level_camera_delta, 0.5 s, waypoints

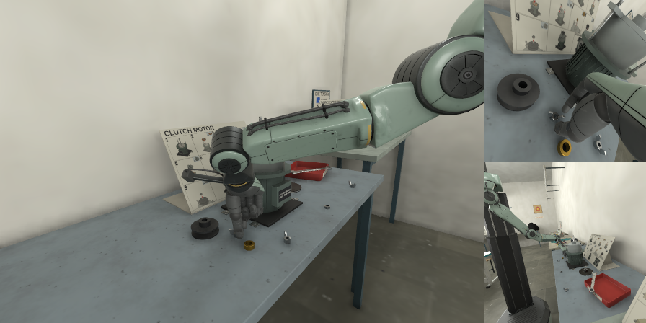R -12 310 535, 0 100 0, 26 0 96, 11, tips 20 35 149, 21 77 150, 8 52 90, -13 48 80. Base. Camera 337, -1 24 97, 100 4 0

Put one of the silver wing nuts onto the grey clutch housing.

R500501500500500500491t500507499i500496500m500500500r500500500 B500500500
